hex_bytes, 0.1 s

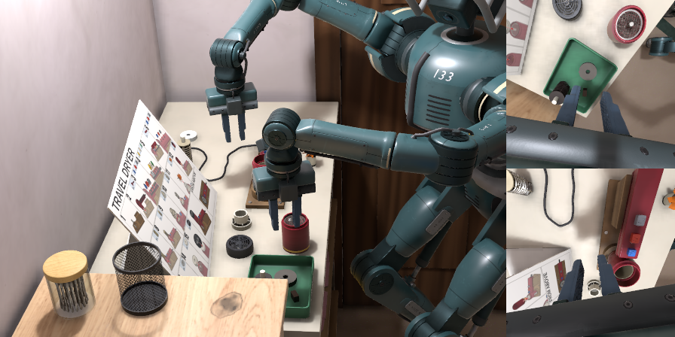R -105 930 1626, 0 100 1, 98 0 20, 22. L 1 927 1271, -1 100 1, 98 1 20, 31. Base. Camera 1077, -4 53 85, 100 7 0

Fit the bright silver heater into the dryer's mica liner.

8FB73A824800800800D85800800800800800800B7C800800800
